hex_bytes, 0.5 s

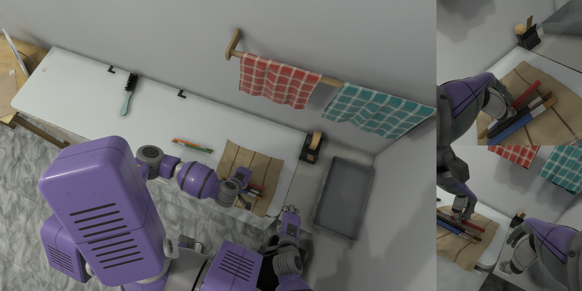R 148 1084 123, -5 95 30, 39 -26 89, 42, tips 15 18 125, 21 75 125, 4 75 125, -13 76 122. L 13 1129 271, 0 100 0, -47 0 -88, 5, tips 16 -36 125, 21 -57 125, 4 -55 126, -12 -51 121. Base. Camera 1965, -8 93 36, 100 8 0

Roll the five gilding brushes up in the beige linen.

8008008008008008008EB80080080080080080080080080080080080083380484B8008008EEFFF800800800800800800800800800800800800800800800
